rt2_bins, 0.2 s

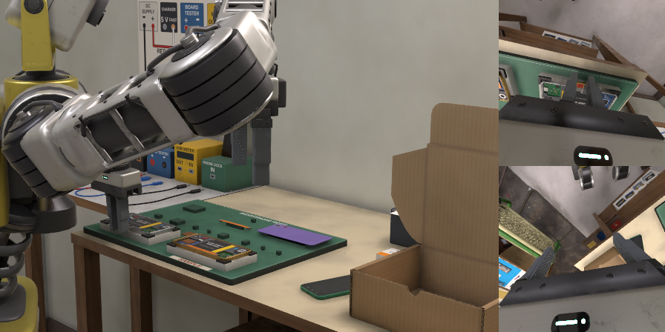R 300 -190 288, 0 0 -100, 0 100 0, 110. L 175 420 40, 5 3 -100, -52 86 0, 18. Base. Camera 50 -1222 521, 23 95 -21, 97 -23 0

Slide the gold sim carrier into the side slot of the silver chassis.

0 128 128 128 128 128 128 0 125 126 129 128 128 128 221 128 128 128
